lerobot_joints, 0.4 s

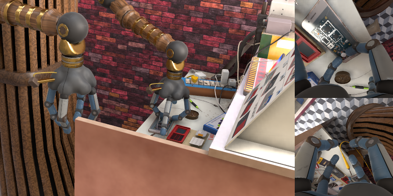R joints 4 -43 5 133 3 -90 -108, 215 -284 175, 0 0 -100, -18 98 0, 50, tips 0 -35 179, 35 0 179, 0 35 179, -35 0 179. L joints -46 -22 22 97 8 -78 34, 363 193 11, -1 0 -100, -98 -18 0, 20, tips 0 20 163, 143 0 159, 1 -19 163, -141 0 161. Torso joints 637. Base. Camera 768 -1167 739, -32 85 -41, 92 38 8
{"right_j1.pos": 4.4, "right_j2.pos": -42.8, "right_j3.pos": 5.1, "right_j4.pos": 132.8, "right_j5.pos": 3.5, "right_j6.pos": -90.3, "right_j7.pos": -108.4, "right_grip.pos": 26, "right_thumb_x.pos": 0.0, "right_thumb_y.pos": -35.0, "right_thumb_z.pos": 178.8, "right_index_x.pos": 34.6, "right_index_y.pos": 0.0, "right_index_z.pos": 178.8, "right_middle_x.pos": 0.0, "right_middle_y.pos": 34.6, "right_middle_z.pos": 178.8, "right_ring_x.pos": -34.6, "right_ring_y.pos": 0.0, "right_ring_z.pos": 178.8, "left_j1.pos": -46.5, "left_j2.pos": -21.7, "left_j3.pos": 22.1, "left_j4.pos": 97.4, "left_j5.pos": 8.0, "left_j6.pos": -77.6, "left_j7.pos": 34.3, "left_grip.pos": 10, "left_thumb_x.pos": 0.0, "left_thumb_y.pos": 19.9, "left_thumb_z.pos": 163.5, "left_index_x.pos": 143.5, "left_index_y.pos": -0.3, "left_index_z.pos": 159.2, "left_middle_x.pos": 0.5, "left_middle_y.pos": -19.4, "left_middle_z.pos": 163.2, "left_ring_x.pos": -141.5, "left_ring_y.pos": -0.1, "left_ring_z.pos": 160.8, "t1.pos": 636.5, "forward.pos": 0.0, "left.pos": 0.0, "turn_left.pos": 0.0}

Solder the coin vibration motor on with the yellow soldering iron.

{"right_j1.pos": 0.3, "right_j2.pos": -38.1, "right_j3.pos": -2.7, "right_j4.pos": 128.4, "right_j5.pos": -1.6, "right_j6.pos": -90.5, "right_j7.pos": -105.8, "right_grip.pos": 26, "right_thumb_x.pos": 0.0, "right_thumb_y.pos": -34.9, "right_thumb_z.pos": 178.8, "right_index_x.pos": 35.0, "right_index_y.pos": 0.0, "right_index_z.pos": 178.9, "right_middle_x.pos": 0.0, "right_middle_y.pos": 35.0, "right_middle_z.pos": 178.9, "right_ring_x.pos": -35.0, "right_ring_y.pos": 0.0, "right_ring_z.pos": 178.9, "left_j1.pos": -45.9, "left_j2.pos": -22.7, "left_j3.pos": 21.9, "left_j4.pos": 101.6, "left_j5.pos": 8.2, "left_j6.pos": -80.9, "left_j7.pos": 34.6, "left_grip.pos": 10, "left_thumb_x.pos": 0.0, "left_thumb_y.pos": 20.0, "left_thumb_z.pos": 163.5, "left_index_x.pos": 145.3, "left_index_y.pos": -0.3, "left_index_z.pos": 157.7, "left_middle_x.pos": 0.4, "left_middle_y.pos": -19.6, "left_middle_z.pos": 163.1, "left_ring_x.pos": -145.5, "left_ring_y.pos": -0.1, "left_ring_z.pos": 157.8, "t1.pos": 636.5, "forward.pos": -0.1, "left.pos": -0.1, "turn_left.pos": 0.0}
